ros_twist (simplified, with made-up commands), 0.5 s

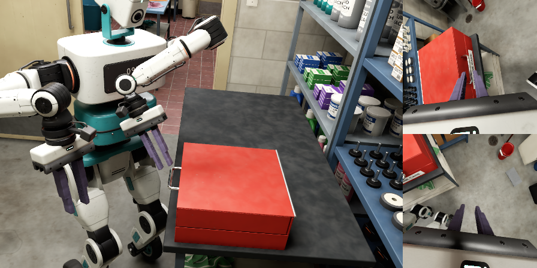R 434 -351 177, 17 3 -98, 21 -98 0, 32. L 385 -49 136, 57 14 -81, -60 -61 -52, 22. Base. Camera 1078 -620 780, -60 62 -51, 68 73 9

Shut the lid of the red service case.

right_twist: {linear: {x: 0.000, y: 0.000, z: 0.000}, angular: {x: 0.00, y: 0.00, z: 0.00}}
right_gripper: {position: 0.072}
left_twist: {linear: {x: -0.009, y: -0.010, z: 0.028}, angular: {x: 0.00, y: 0.00, z: 0.00}}
left_gripper: {position: 0.062}
cmd_vel: {linear: {x: 0.000, y: 0.000}, angular: {z: 0.000}}
